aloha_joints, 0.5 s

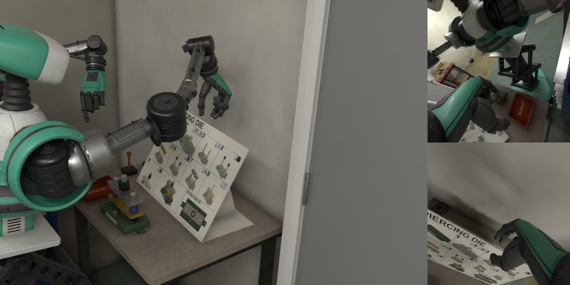R joints 107 5 -77 50 74 -95 49, 610 -2 302, -30 3 -95, 95 -10 -30, 30, tips 15 24 124, 23 69 125, 6 69 125, -10 40 66, -21 39 60. L joints 106 77 -84 111 135 -102 -83, 338 267 262, 1 0 -100, 60 80 0, 39, tips 15 -10 124, 15 -84 125, 6 -43 74, -10 -41 66, -21 -39 60. Torso joints 258. Base. Camera -307 -1243 907, 55 72 -42, 81 -59 4
[1.851, 1.347, -1.463, 1.939, 2.364, -1.776, -1.455, 0.41, 0.015, -0.010, 0.124, 0.015, -0.084, 0.125, 0.006, -0.043, 0.074, -0.010, -0.041, 0.066, -0.021, -0.039, 0.060, 1.876, 0.085, -1.345, 0.864, 1.295, -1.662, 0.855, 0.32, 0.015, 0.024, 0.124, 0.023, 0.069, 0.125, 0.006, 0.069, 0.125, -0.010, 0.040, 0.066, -0.021, 0.039, 0.060, 0.258, 0.000, 0.000, 0.000]

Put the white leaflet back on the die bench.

[1.848, 1.345, -1.466, 1.936, 2.363, -1.775, -1.459, 0.41, 0.014, -0.009, 0.124, 0.015, -0.084, 0.125, 0.006, -0.043, 0.074, -0.010, -0.040, 0.065, -0.022, -0.039, 0.059, 1.928, 0.303, -1.332, 1.448, 1.303, -1.755, 1.191, 0.31, 0.015, 0.024, 0.124, 0.023, 0.070, 0.125, 0.006, 0.069, 0.125, -0.010, 0.040, 0.065, -0.021, 0.039, 0.060, 0.259, 0.000, 0.000, 0.000]
